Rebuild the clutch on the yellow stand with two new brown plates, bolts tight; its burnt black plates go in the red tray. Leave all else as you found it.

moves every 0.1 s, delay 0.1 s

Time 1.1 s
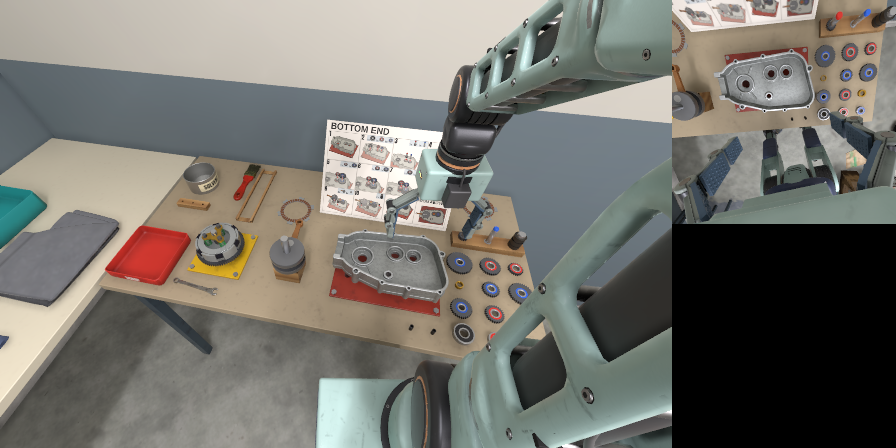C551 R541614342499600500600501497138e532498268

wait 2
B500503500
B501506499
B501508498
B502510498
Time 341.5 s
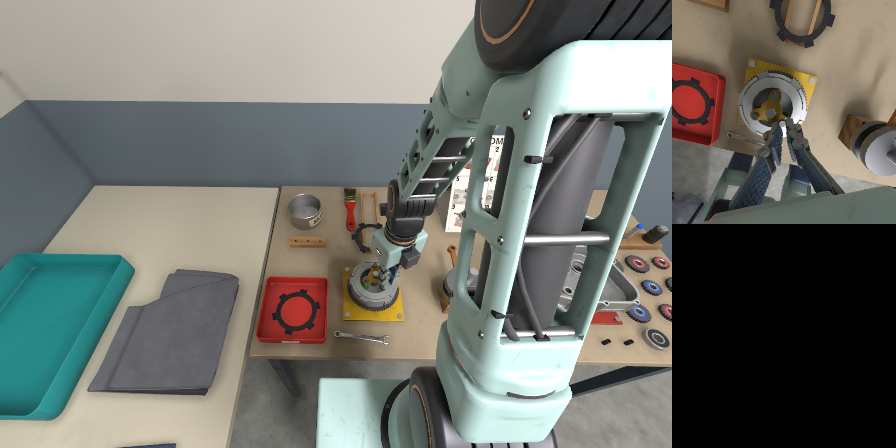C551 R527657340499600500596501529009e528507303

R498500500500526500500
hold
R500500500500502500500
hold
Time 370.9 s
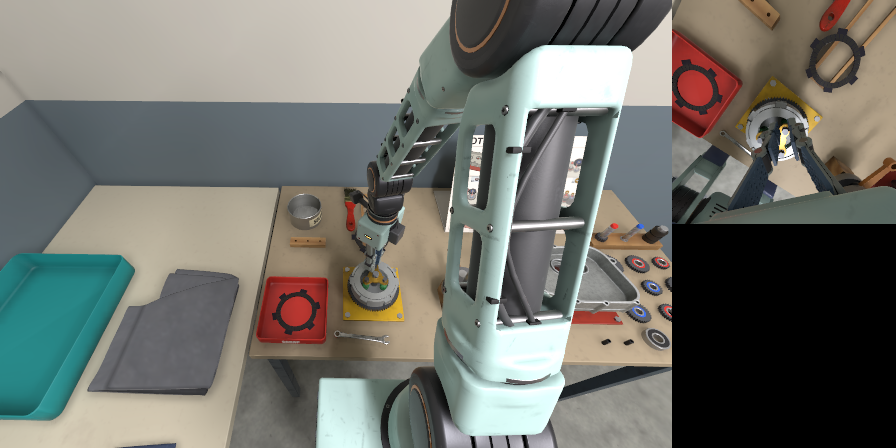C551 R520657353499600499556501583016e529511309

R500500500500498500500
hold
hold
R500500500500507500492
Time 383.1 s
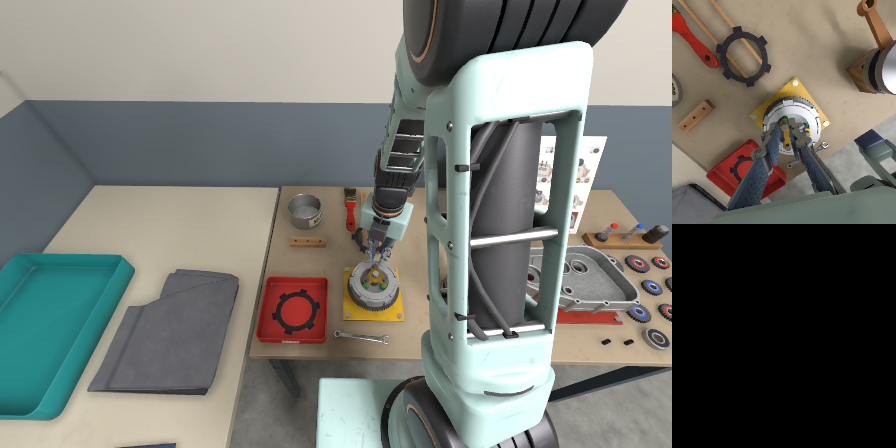C551 R522652353500600499590500457016e519509304

R501481502500499500540
R501476513500496500540
R501480526500492500540
R502496538500489500540
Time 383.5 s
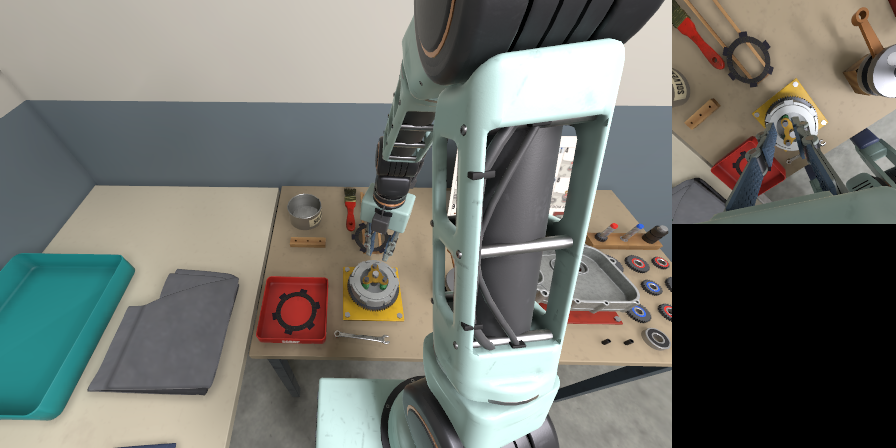C551 R522645356499600500592500460035e520507301

R502513542499487500540
R502523544499486500540
R502526543501486500540
R502530540501487500540
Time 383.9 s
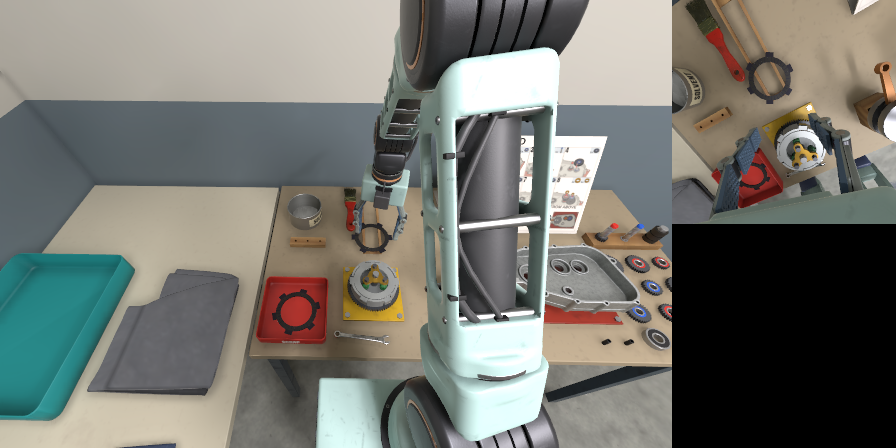C551 R523648373499600498597500477091e520515313

R501535535501489500532
R501540527501491500500
R501542519501494500500
R500534510502497500500
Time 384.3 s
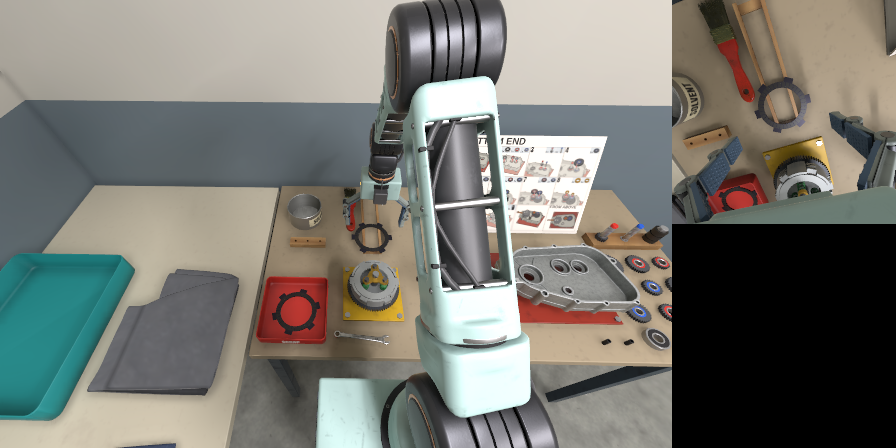C551 R524666389500600498600500495138e521532332

R499525504
R500513501
hold
hold
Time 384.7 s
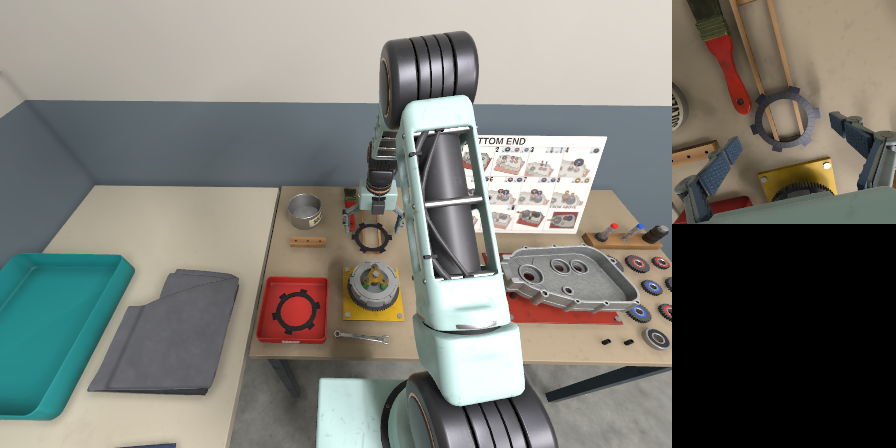C551 R524675391500600499600500497138e521537336

R500499500
hold
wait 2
R501506500500500500494
R501513501
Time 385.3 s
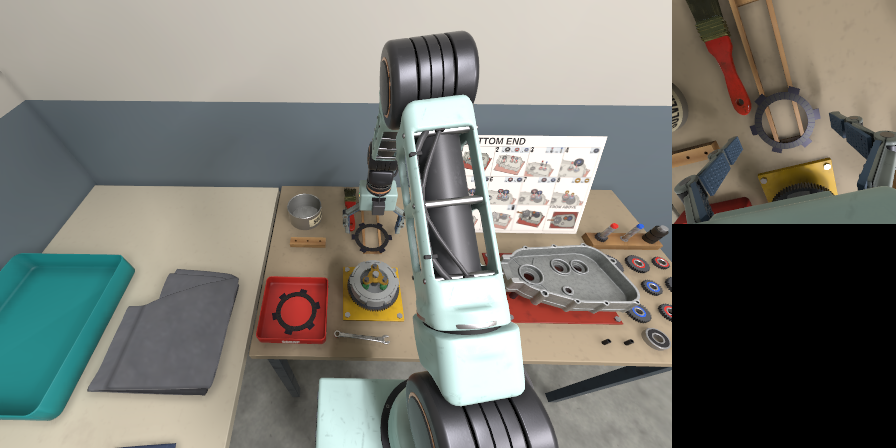C551 R524675391500600500600500497138e521537335

R501516501
R501515500500500501500
R500511500
R500508500
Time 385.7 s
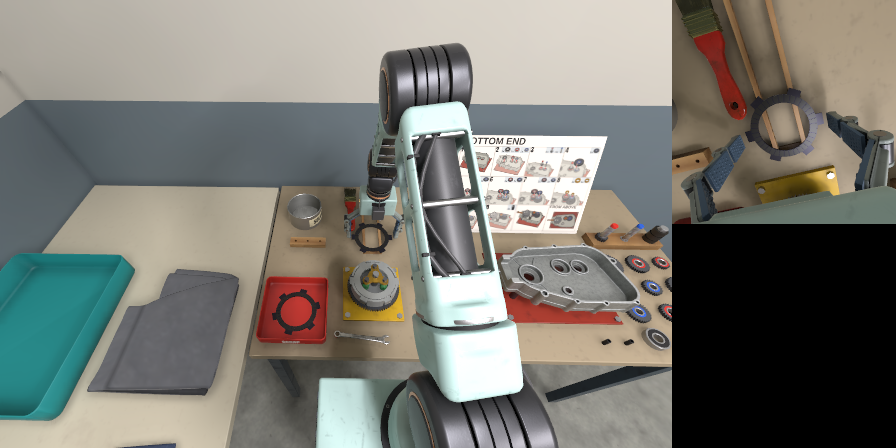C551 R524681391499600499600501497132e522541338

R500504500
R500501500
hold
hold
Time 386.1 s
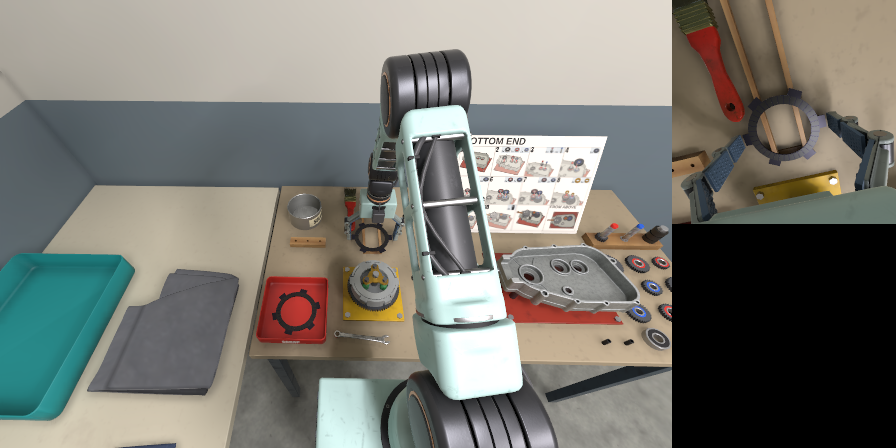C551 R524683391499600499600501497132e522542339

R500500500500500500489
hold
hold
hold
hold
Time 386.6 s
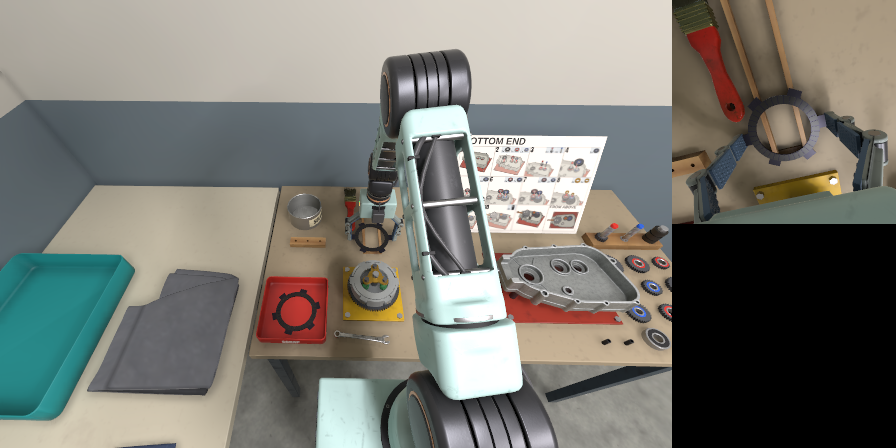C551 R524683391499600499600501497126e522542339

R500500501500500500492
hold
hold
hold
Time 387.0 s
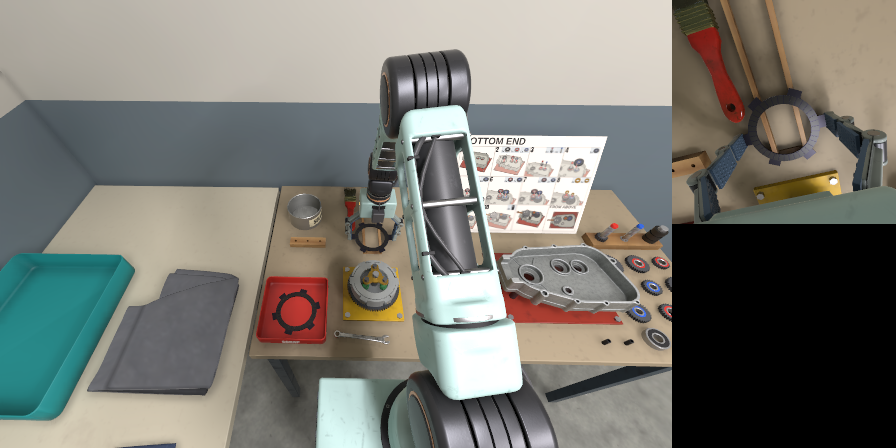C551 R524683391499600499600501497126e522542339

R500491499
R500479499500499500500
R498465497
R494457493499498500500
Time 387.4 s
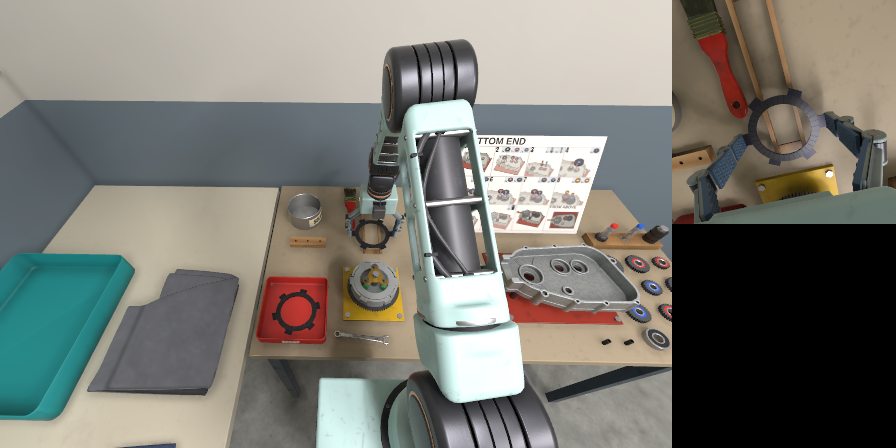C551 R524674391499600500600501498126e522536335

R488455488499495500500
R483458482500493500500
R477465475500491500500
R471473469499488500500
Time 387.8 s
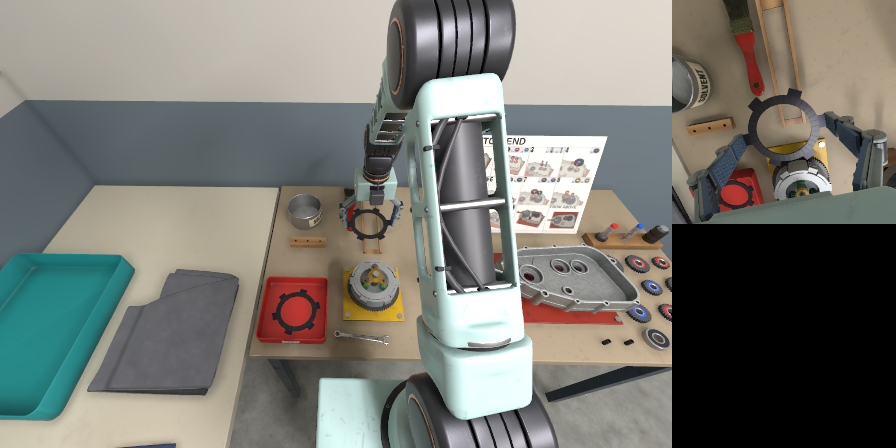C551 R518658385499600500600501506126e521525326

R468483465499487499500
R466491463499486500500
R465497463499486500500
R466502463499486500500
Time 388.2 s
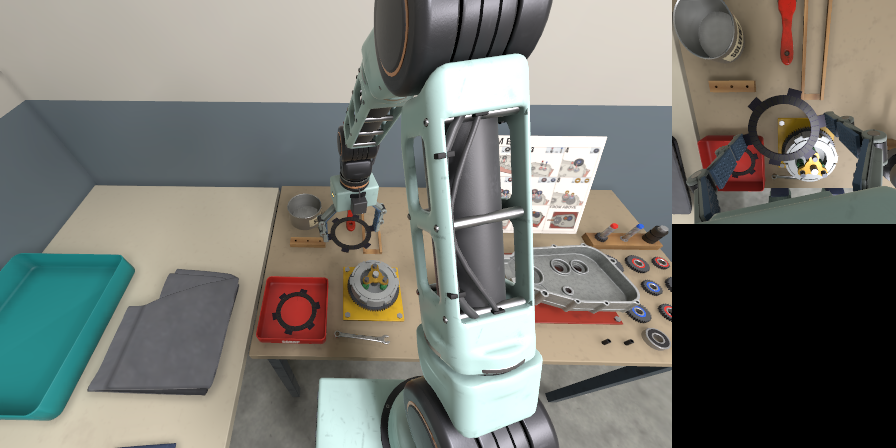C551 R504651369499600500597501526126e516515314

R466504463500486500500
R465505462500485501500
R465507463499486501500
R466510463499486500500
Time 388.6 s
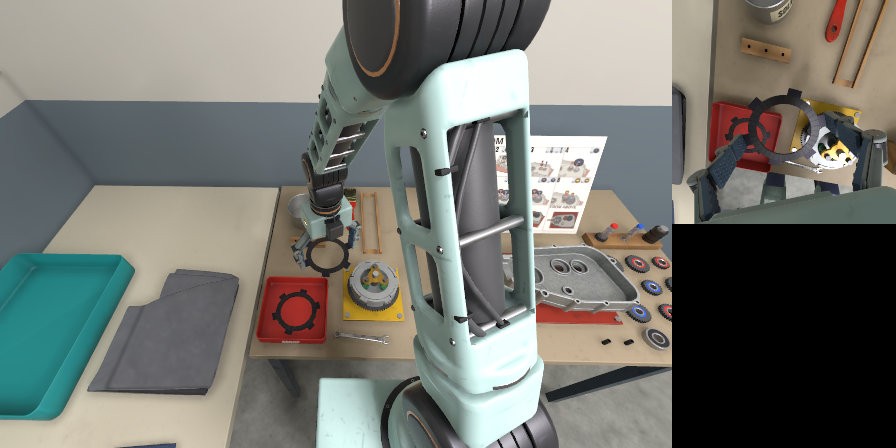C551 R487654351499600500587501549126e510512306

R466513464500486500500
R467517465500487500500
R471524469499489501500
R477530475499490501500
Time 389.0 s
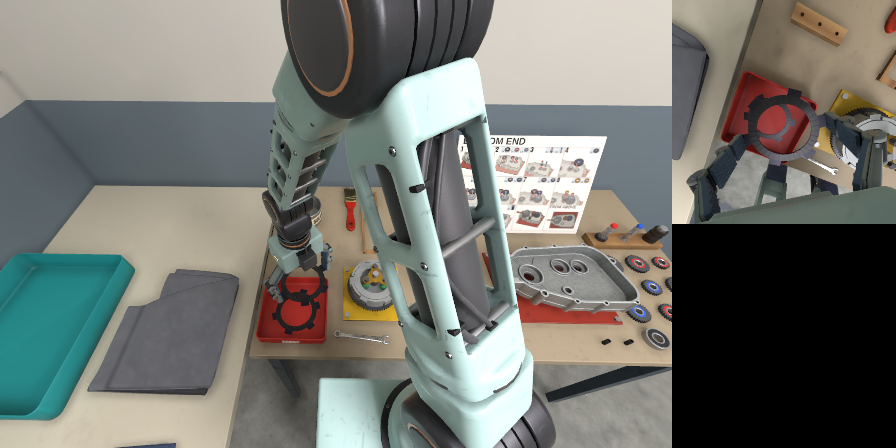C551 R474661336500600499576500565126e500514304

R485528484500494501500
R493523492500497500500
R498512498
R500504500
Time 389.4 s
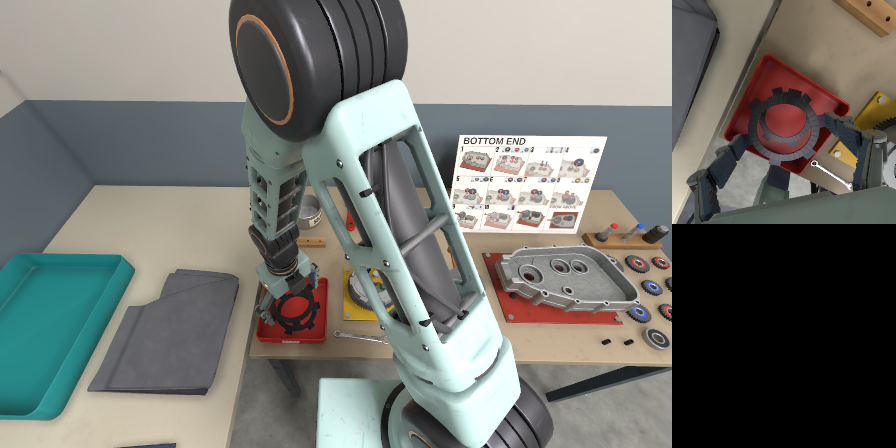C551 R469671331500600499572501569126e493520308

hold
hold
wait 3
R500509501
R500518502
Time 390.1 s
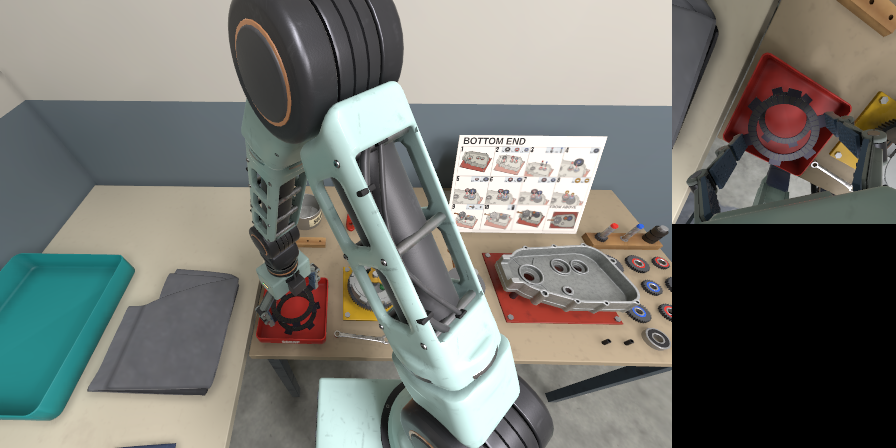C551 R469671331500600499572501569126e493520308

R500524502500501501500
R500523502
R500517501
R500510501
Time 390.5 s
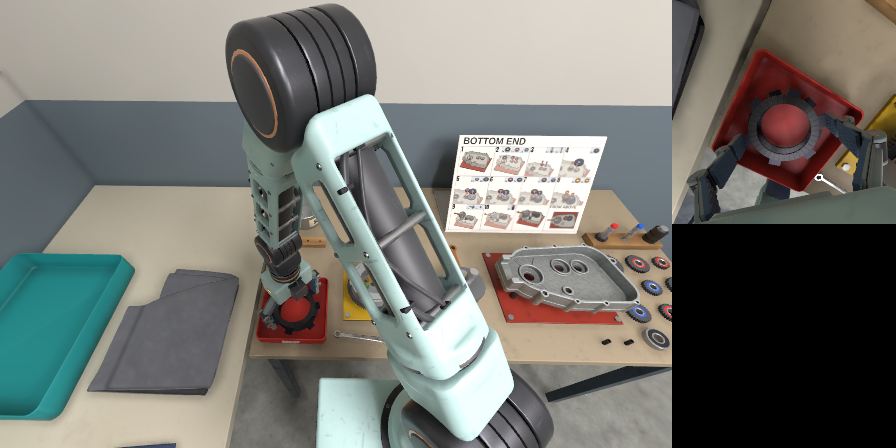C551 R469680332499600499573501569126e489527314

R500505500
hold
hold
hold
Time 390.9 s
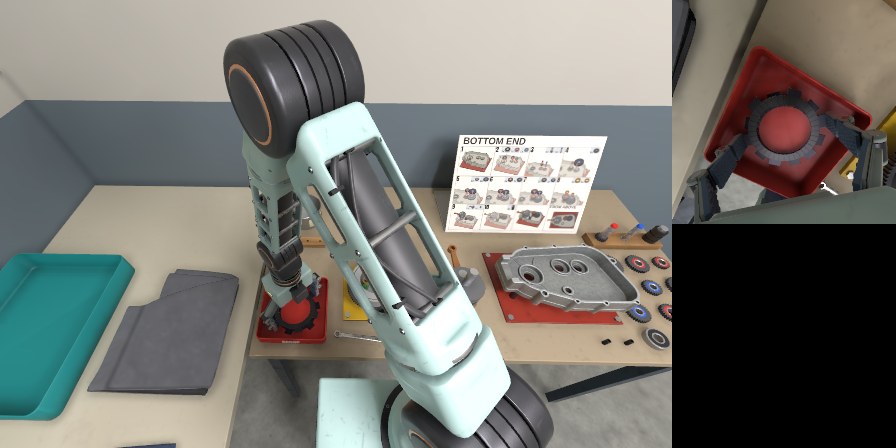C551 R469683332499600499573501569126e488529315

R500500500500500499512
hold
hold
hold
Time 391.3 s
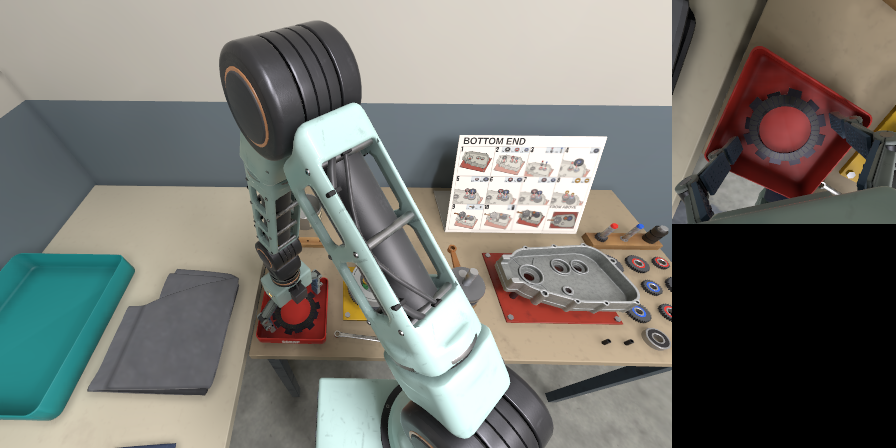C551 R469683332500600499573501569138e487529315

R501494500
R500483500
R500469500
R500457499
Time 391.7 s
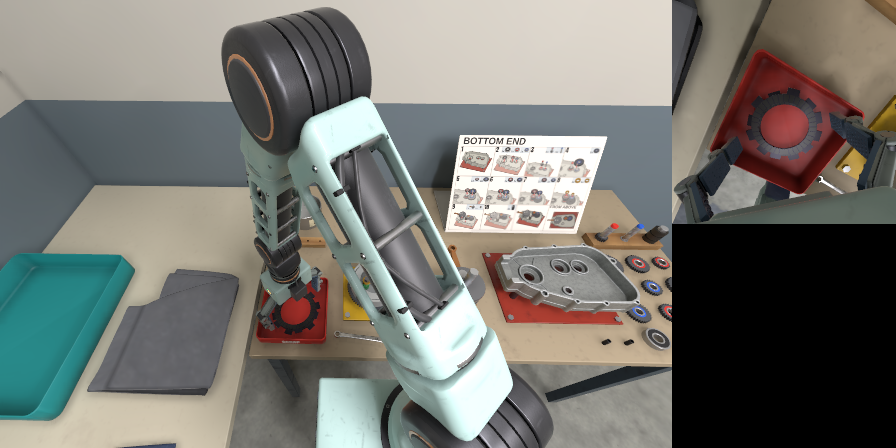C551 R469678332500600499573501569138e489526313

R502449498
R503447496
R505446494
R507447491499501500500
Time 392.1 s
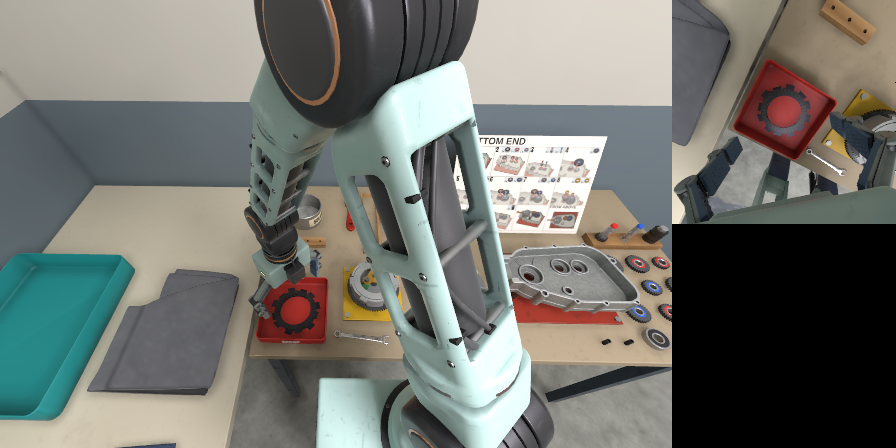C551 R470656331499600500573501569138e500512301

R508447490
R508448488
R508455489
R506466492
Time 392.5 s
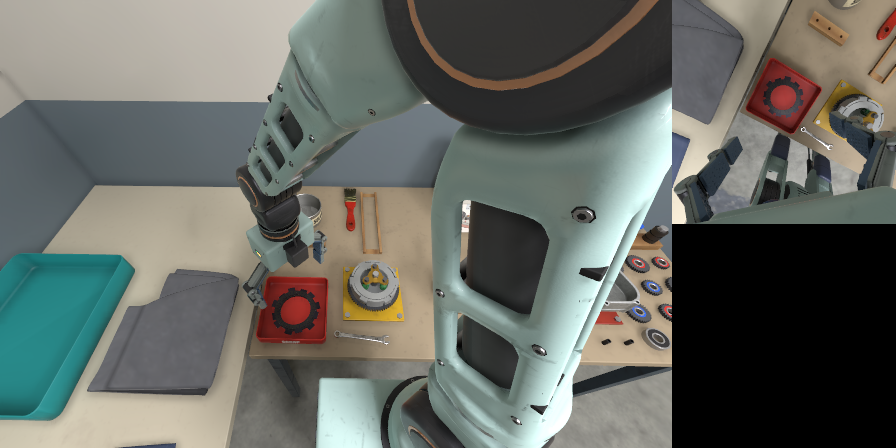C551 R474633327499600500573501568138e514501283

R503479496
R501492498
R500499500
hold
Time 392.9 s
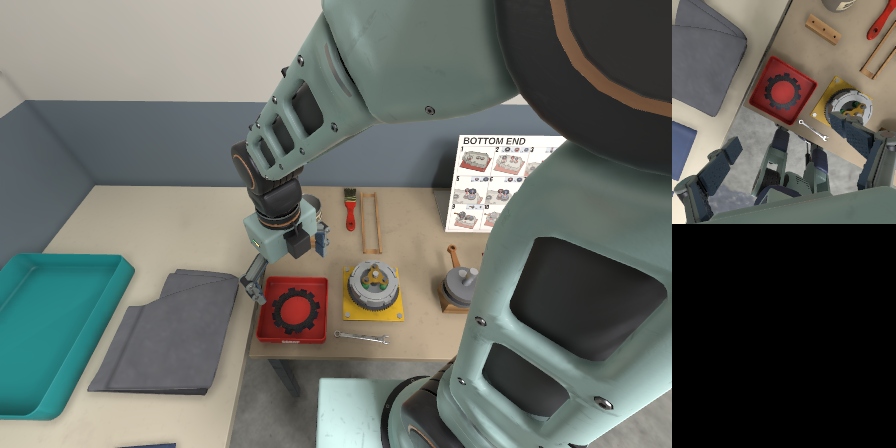C551 R475626325499600499573501568138e520499275

R500500500
R504502501500502500460
R511507504500506500460
R521512508500512500460
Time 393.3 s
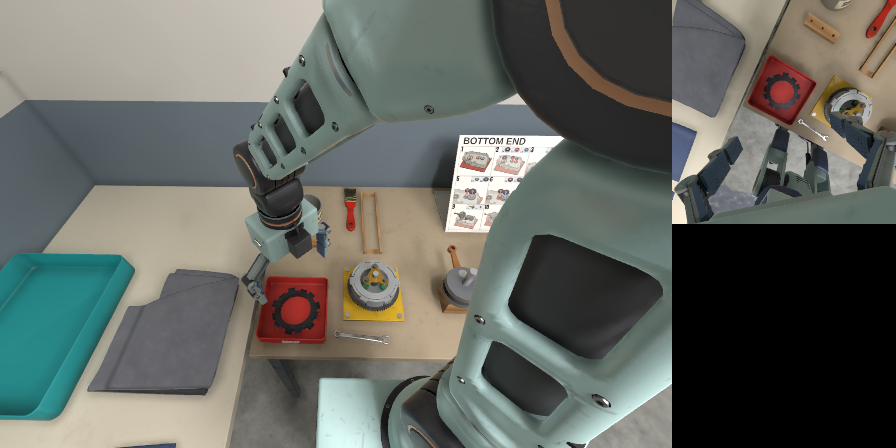C551 R476626326499600499575501567134e520499275

R531518512500518500460
R537521514500521500460
R540522515500522500460
R540522515500522499460
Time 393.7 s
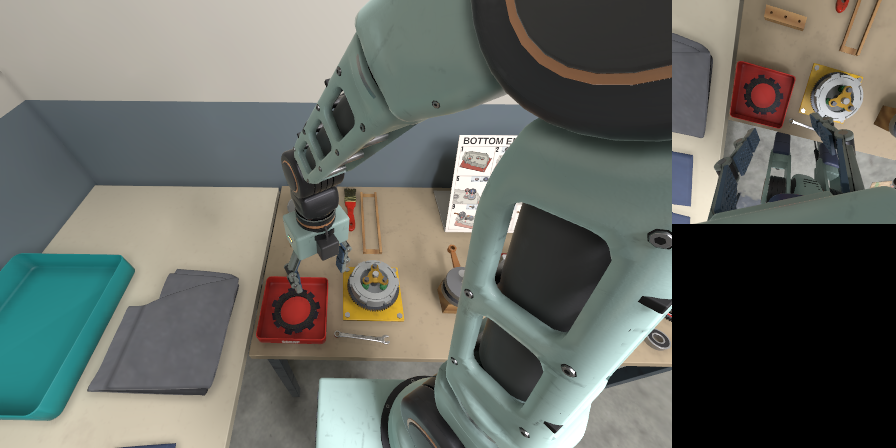C551 R490634331499600499590502544082e520500279

R540523514500523499460
R539524514501522499460
R538524514501521499471e496508524
R531522512500517499500e496508524
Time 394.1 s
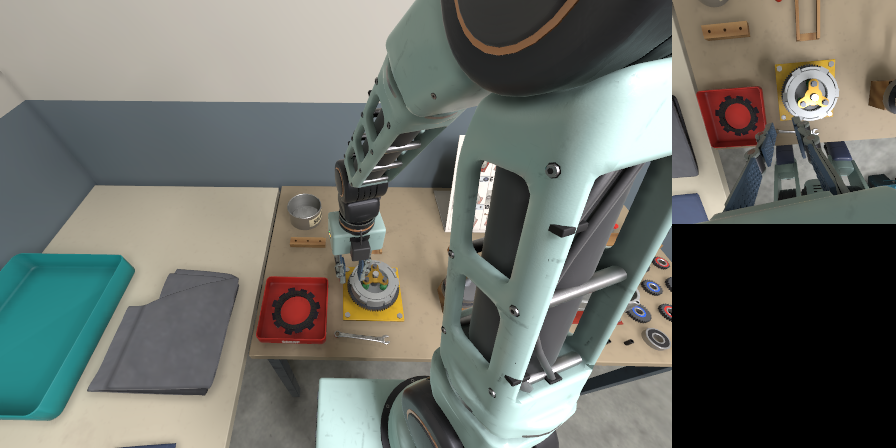C551 R507645337499600499599501512024e520502288

R521519508500512500500e498508521
R512513504501507500500e499505514
R505505501
hold
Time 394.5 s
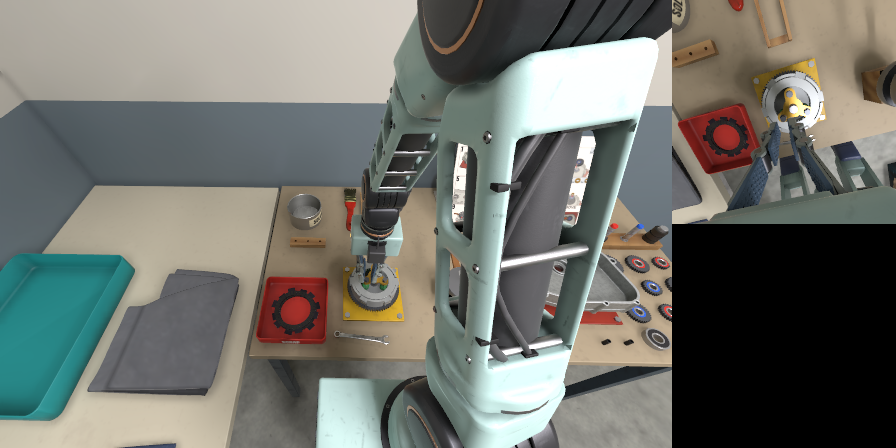C551 R515652340499600499600501495016e520505297

hold
hold
hold
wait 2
R500506500
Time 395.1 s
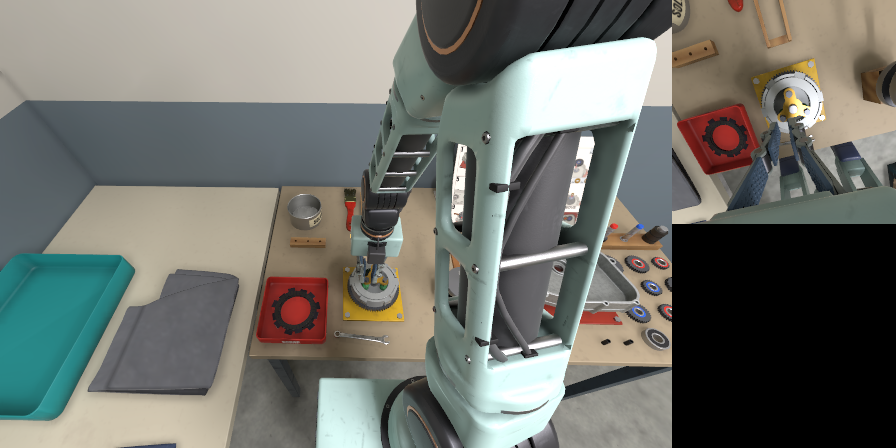C551 R515652340499600499600501496016e520505297

R500511500
R500512500
R500510500
R500506500
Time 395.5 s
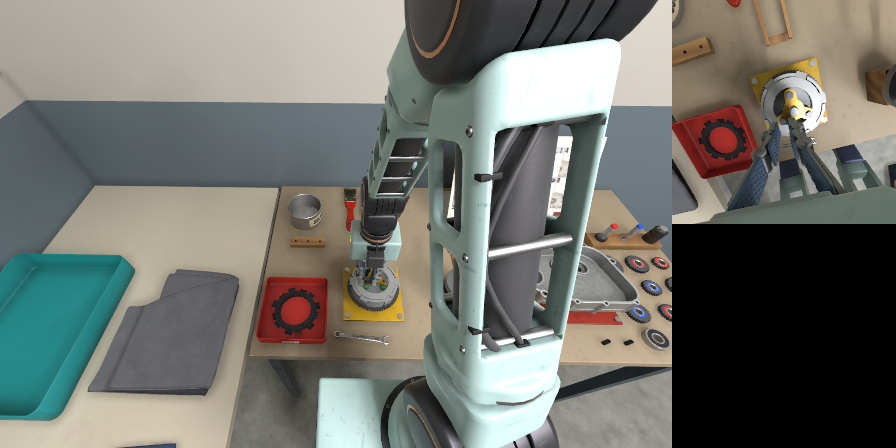C551 R515656340499600499600501496016e519507301

hold
hold
R500500500
R500500500500500500484
hold
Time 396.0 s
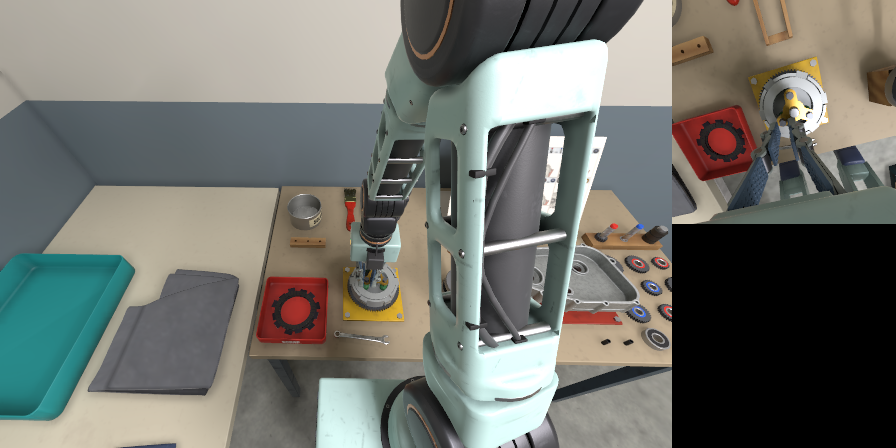C551 R515657340499600499600501496016e519508302

hold
hold
hold
hold
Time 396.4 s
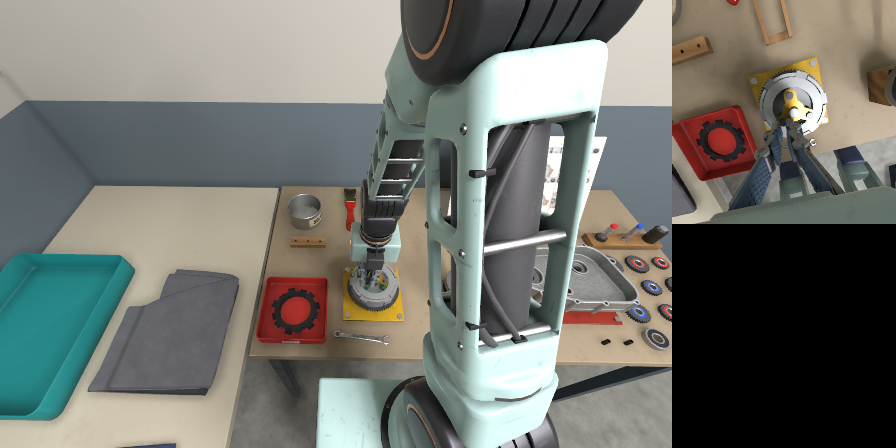C551 R515657340499600499600501496009e519508302

hold
hold
R499500500500509500500
R498500501500518500500
R498500501500522500500
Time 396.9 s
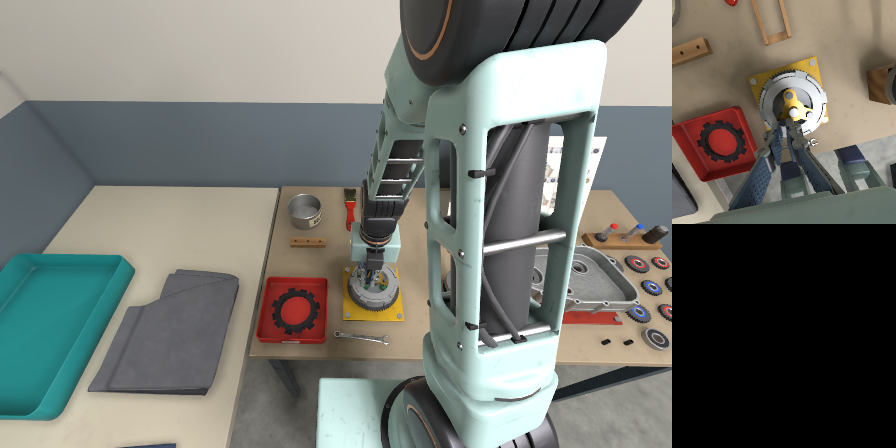C551 R515657340499600499600501491009e518508302

R498500501500521500500
R498500501500520500500
R499500500500519500500
R499500500500512500500
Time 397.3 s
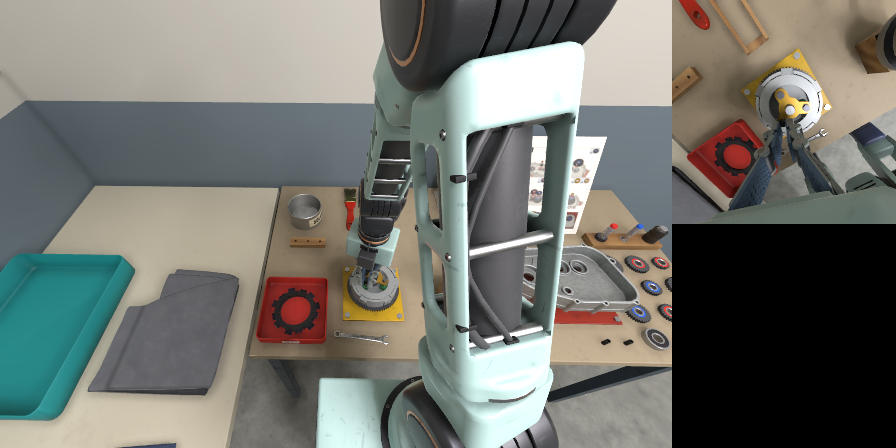C551 R515657340500600499592500461009e515508302

hold
hold
R500500500500500500510
R500500500500500500506
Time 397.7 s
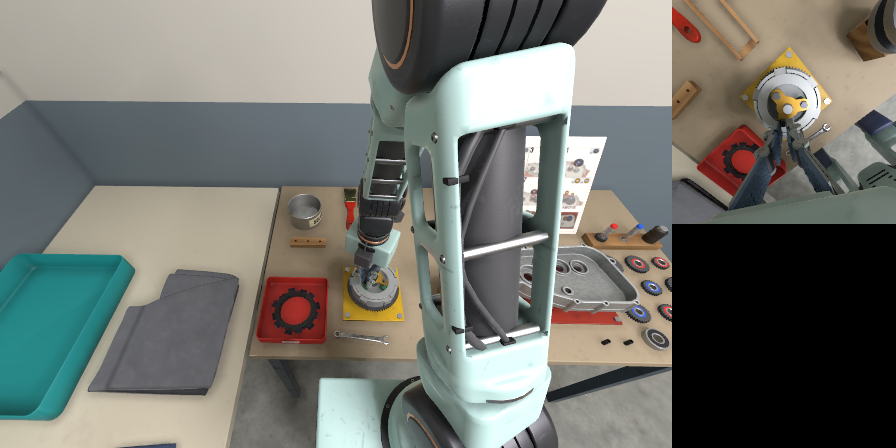C551 R515657340500600499588500452010e514508301

hold
hold
R500499500
R500495500
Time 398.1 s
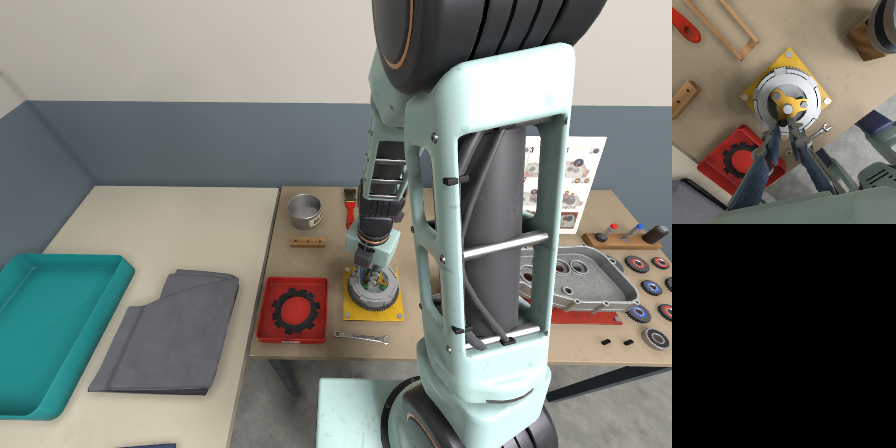C551 R515657340500600499588500452016e514508301

R500491500
R500489500
R500490500
R500493500
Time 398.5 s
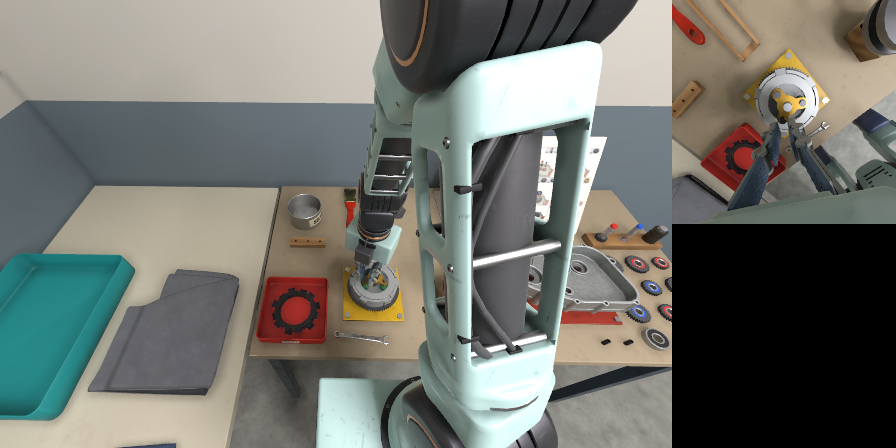C551 R515653340500600499588500452015e515507298

hold
R500500500
hold
R500499500500500500540
R500492500500500500540
